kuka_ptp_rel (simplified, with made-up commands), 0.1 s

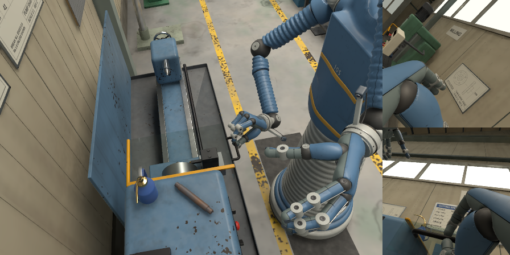R joints 51 19 74 93 -79 78 -50, 639 137 220, 85 51 -16, 19 -1 98, 0, tips 29 57 176, 33 88 179, 11 72 101, -19 69 90. L joints 159 -11 -44 137 -12 54 109, 628 608 680, 98 -8 -18, -10 -99 -9, 154, tips 26 17 196, 37 -167 199, 7 -168 200, -22 -169 194. Torso joints 560. Camera 817 931 1316, 0 -64 -76, -98 14 -11

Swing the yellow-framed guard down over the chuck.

R: PTP_REL {A1 0.01, A2 -0.02, A3 0.00, A4 -0.05, A5 0.03, A6 -0.02, A7 0.03}
L: PTP_REL {A1 -0.05, A2 0.01, A3 0.02, A4 -0.07, A5 0.03, A6 -0.04, A7 0.00}
